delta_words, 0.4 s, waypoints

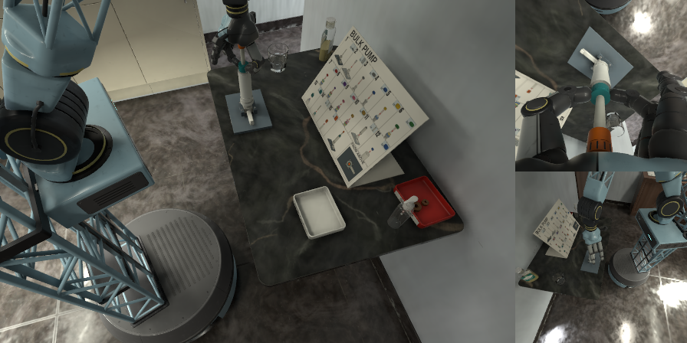R -72 605 800, 0 100 -1, -75 0 66, 25, tips 0 -27 157, 30 101 173, 0 22 159, -30 106 172. Camera 1551, -3 83 55, 100 4 0

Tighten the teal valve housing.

R right 1 up 1 away 2 cw 45 close 15t500515492i500495502m500474485r500503499
